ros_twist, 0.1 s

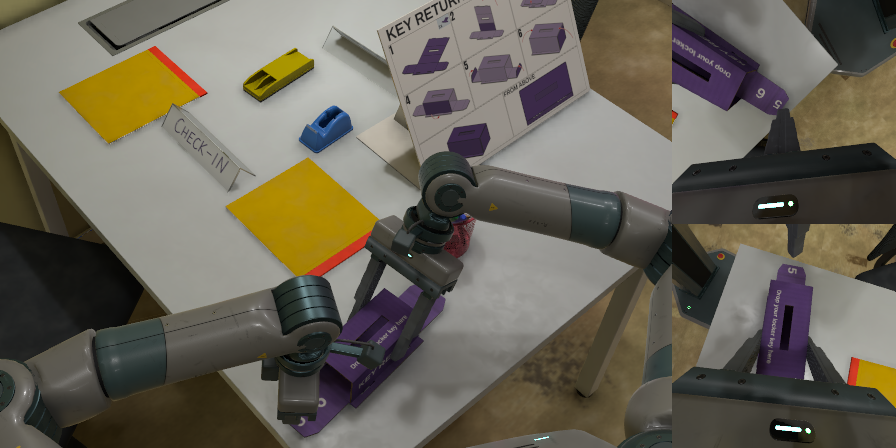R 520 -199 41, -12 45 -88, 96 29 2, 72. L 465 -28 50, 9 6 -99, -86 50 -5, 0. Camera -63 219 1142, 55 -33 -77, -50 -86 1

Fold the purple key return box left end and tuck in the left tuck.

right_twist: {linear: {x: -0.036, y: -0.050, z: -0.002}, angular: {x: 0.01, y: 0.00, z: -0.10}}
right_gripper: {position: 0.065}
left_twist: {linear: {x: -0.020, y: -0.013, z: -0.006}, angular: {x: 0.43, y: -0.07, z: -0.55}}
left_gripper: {position: 0.000}
